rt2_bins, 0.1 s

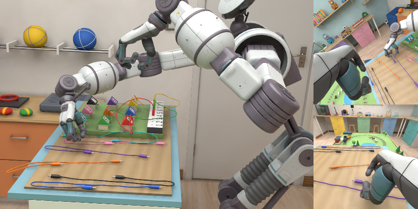R 759 258 59, -48 9 -87, 18 98 0, 8, tips 24 38 133, 27 78 136, 8 54 93. L 520 450 405, 0 0 -100, -100 1 0, 8, tips 24 -39 133, 26 -79 135, 9 -54 93. Base. Camera 319 1790 688, 9 -96 -28, -99 -10 5

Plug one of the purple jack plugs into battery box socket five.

0 128 128 123 128 128 128 238 128 128 128 128 128 128 128 128 128 128 128 128 128 128 128 239 128 128 128 128 128 128 128 128 128 128 128 128
